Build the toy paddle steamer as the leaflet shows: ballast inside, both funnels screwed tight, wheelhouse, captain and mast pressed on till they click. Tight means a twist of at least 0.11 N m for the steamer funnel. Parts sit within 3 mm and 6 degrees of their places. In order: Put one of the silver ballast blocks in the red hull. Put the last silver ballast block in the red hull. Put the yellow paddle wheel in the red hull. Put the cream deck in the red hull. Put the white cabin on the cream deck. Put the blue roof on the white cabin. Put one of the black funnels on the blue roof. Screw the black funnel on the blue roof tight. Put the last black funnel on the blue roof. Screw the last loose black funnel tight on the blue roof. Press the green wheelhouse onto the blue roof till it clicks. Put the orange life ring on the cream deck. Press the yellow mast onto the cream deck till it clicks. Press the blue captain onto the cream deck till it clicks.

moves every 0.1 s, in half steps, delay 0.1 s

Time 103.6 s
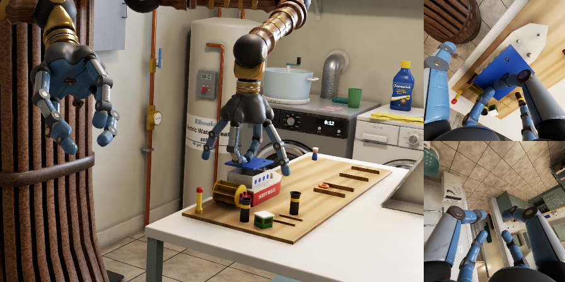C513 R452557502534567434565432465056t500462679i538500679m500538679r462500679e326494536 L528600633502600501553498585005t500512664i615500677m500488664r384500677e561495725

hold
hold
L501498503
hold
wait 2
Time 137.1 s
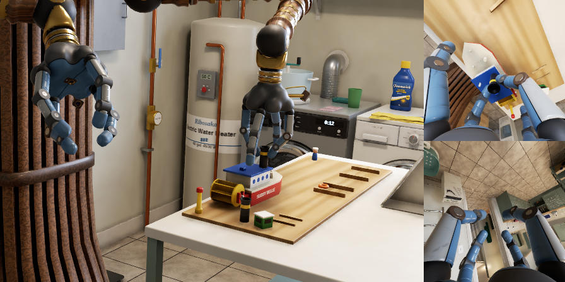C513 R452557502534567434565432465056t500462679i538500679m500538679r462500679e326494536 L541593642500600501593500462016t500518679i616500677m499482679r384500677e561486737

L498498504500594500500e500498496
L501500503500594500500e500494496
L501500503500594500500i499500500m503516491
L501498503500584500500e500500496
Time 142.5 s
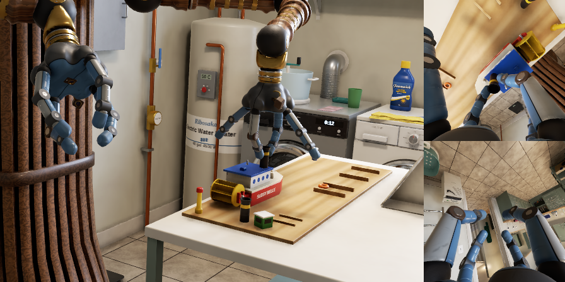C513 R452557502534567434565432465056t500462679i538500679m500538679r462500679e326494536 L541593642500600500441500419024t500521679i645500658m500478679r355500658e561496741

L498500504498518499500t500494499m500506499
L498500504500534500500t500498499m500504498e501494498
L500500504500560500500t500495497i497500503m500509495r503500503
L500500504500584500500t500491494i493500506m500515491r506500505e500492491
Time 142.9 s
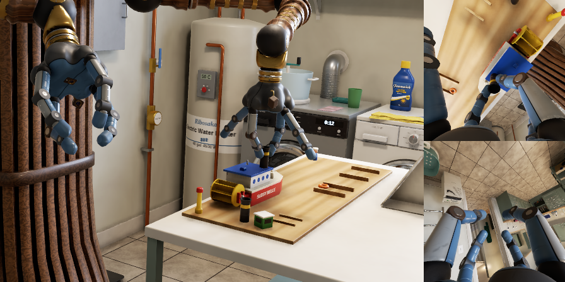C513 R452557502534567434565432465056t500462679i538500679m500538679r462500679e326494536 L541593642500600500426500433018t500519680i646500658m500481680r355500658e561495741

L498500504500592500500t500489494i493500506m501516491r508500506
L499498502500594500500i492500506m500515492r508500506e501488494
L499498502500594500500i492500506r508500506
L499498502500594500500i492500506r508500505
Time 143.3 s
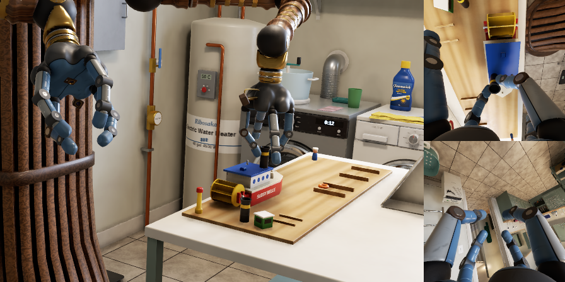C513 R452557502534567434565432465056t500462679i538500679m500538679r462500679e326494536 L541594642500600500401500489016t500518679i639500664m500482679r362500664e561493741

L498498504500594500500i492500505m501515492r508500505e500494496
L498498504500594500500i492500505r508500505
L499498502500594500500i492500505r508500504e500492491
L501498503500592500500i492500505r507500504
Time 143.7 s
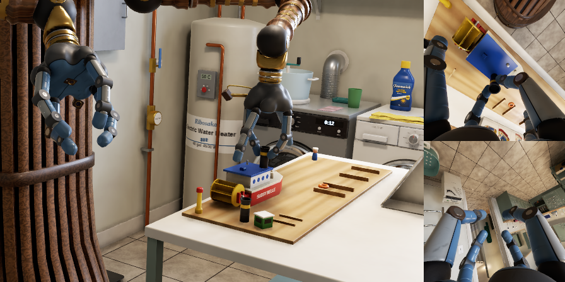C513 R452558502534567434565432465056t500462679i538500679m500538679r462500679e326494536 L541594642500600500419500558016t500518679i629500670m500482679r371500670e561491740

L501498503500592500500i493500504r507500504e501492494
L499500502500594500500
L499500502500594500500r505500503e500494491
L498498504500594500500i498500500r505500503
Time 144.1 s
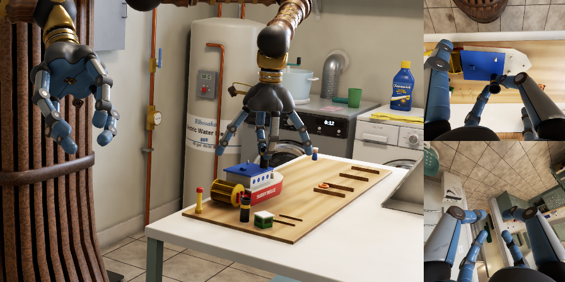C513 R452557502534567434565432465056t500462679i538500679m500538679r462500679e326494536 L541594642500600500487500599016t500518679i621500675m499482679r380500675e561490739

L498498504500594500500e500494496
L498500504500594500500i498500501m502515492
L498500504500594500500i497500501e501494494
L498498504500594500500
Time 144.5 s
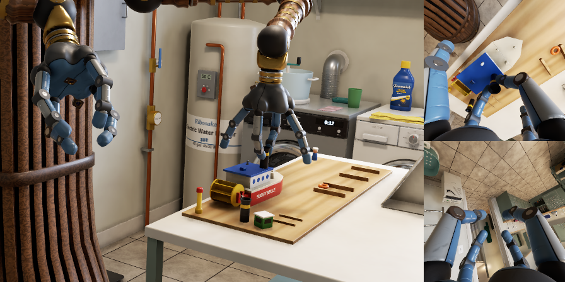C513 R452557502534567434565432465056t500462679i538500679m500538679r462500679e326494536 L541594642500600500556500583016t500518679i618500676m499482679r384500677e561488739

L498500504500594500500e500496491
L498500504500592500500
L498498504498592499500e499496493
L499500502498594499500
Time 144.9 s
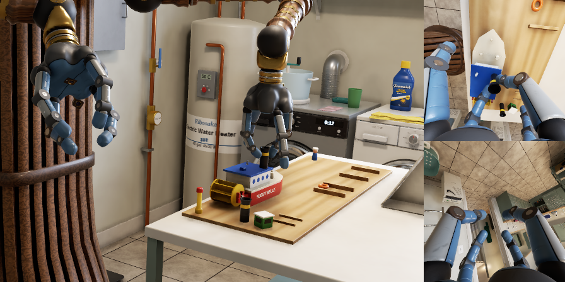C513 R452557502534567434565432465056t500462679i538500679m500538679r462500679e326494536 L541594642500600501594500533016t500518679i615500677m500482679r384500677e561487738

L499500502500594500500e500498491
L498498504500594500500
L498500504500594500500e500498496
L498500504500594500500
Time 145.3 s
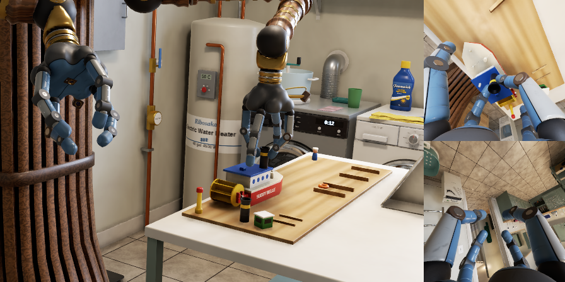C513 R452557502534567434565432465056t500462679i538500679m500538679r462500679e326494536 L541594642500600500592500462016t500518679i615500677m500482679r384500677e561486738

L500500504500594500500e500496496
L500500504500594500500
L499500502500594500500e501498498
L499500502500584500500
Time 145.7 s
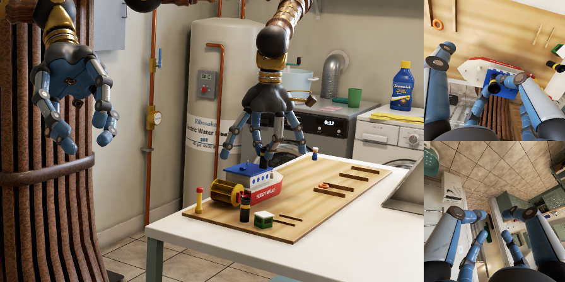C513 R452557502534567434565432465056t500462679i538500679m500538679r462500679e326494536 L541594642500600500535500406016t500518679i615500677m500482679r384500677e561485737

L501500503500548500500
hold
L498498504498502499500
hold
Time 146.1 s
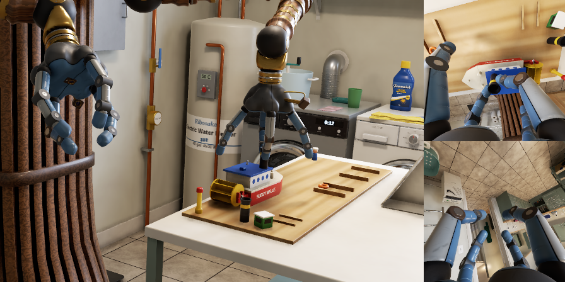C513 R452557502534567434565432465056t500462679i538500679m500538679r462500679e326494536 L541594642500600500505500400016t500518679i615500677m500482679r384500677e561485737

L501500503
Lt500492496m500510495
L499498502500496500500t500498499m500503499
Lt500501500m500499500
L501500503500496500500t500502500m500499500
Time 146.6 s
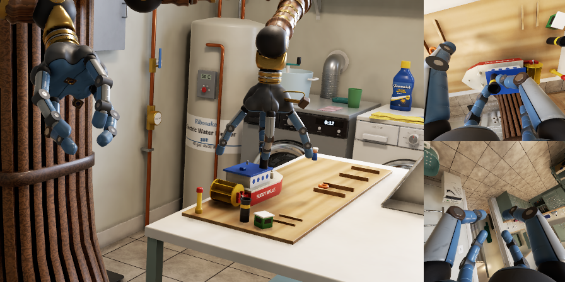C513 R452557502534567434565432465056t500462679i538500679m500538679r462500679e326494536 L541594642501600500505500400016t500518679i615500677m500482679r384500677e561485737

L500500504500492500500t500502500m500498500e500498496
L498500504500480500500t500502500e501498498
L499498502500464500500t500506500i507500497m500494500r493500497
L499498502500438500500i516500491r483500491e501504498
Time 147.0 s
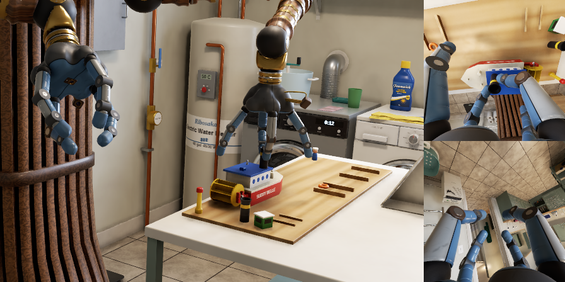C513 R452557502534567434565432465056t500462679i538500679m500538679r462500679e326494536 L541594642500600500514500401022t500521679i615500677m500479679r384500677e561484737

L498500504500416500500i517500491r481500489
L498500504500408500500i516500490r484500490e501506498
L499498502498408499500i513500491r487500490
L499498502500408500500i512500491r489500491e501504498
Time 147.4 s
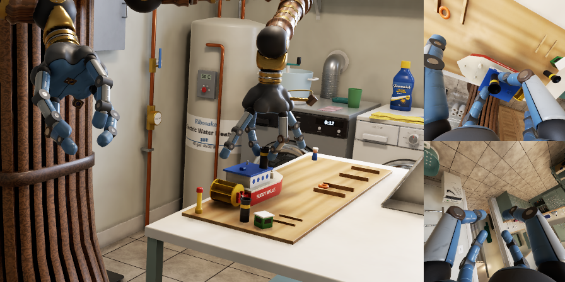C513 R452557502534567434565432465056t500462679i538500679m500538679r462500679e326494536 L541594642500600500559500420032t500526679i631500669m500474679r368500669e561485737

L498500504500406500500i509500493r495500495
L499500502500406500500r492500493e501506498
L498500504500408500500r495500496
L498498504500408500500i501500499r497500497e501506498
